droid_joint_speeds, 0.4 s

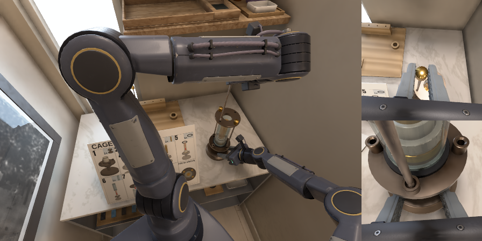R joints -18 91 24 64 3 22 -82, 454 287 767, -8 71 -70, 99 12 0, 50. L joints 38 -1 62 103 -63 88 -87, 406 321 1221, 30 64 -71, 90 -43 0, 17. Torso joints 531. Base. Head 54 50. Camera 17 63 1541, 38 52 -77, 81 -59 0

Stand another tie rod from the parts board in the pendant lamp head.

[0.00, 0.00, 0.00, 0.00, 0.00, 0.00, 0.00, 0.54, 0.01, 0.03, -0.06, 0.21, -0.04, -0.16, 0.17, 0.87, 0.000, 0.000, 0.000, 0.000, 0.00, 0.00]
